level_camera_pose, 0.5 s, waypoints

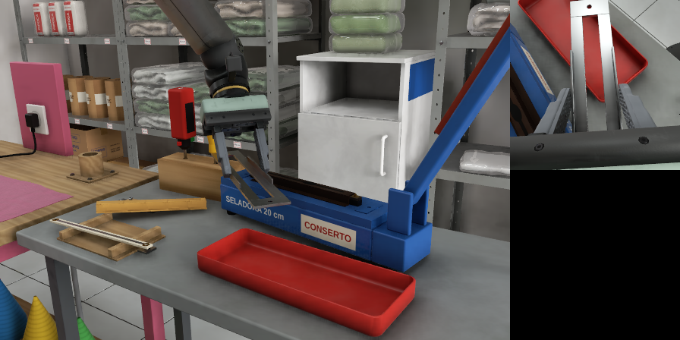R -22 235 793, 17 79 -59, -96 0 -28, 54. Base. Camera 1169, -1 29 96, 100 3 0
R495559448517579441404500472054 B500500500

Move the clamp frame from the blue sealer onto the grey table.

R473561440491578439401500515044
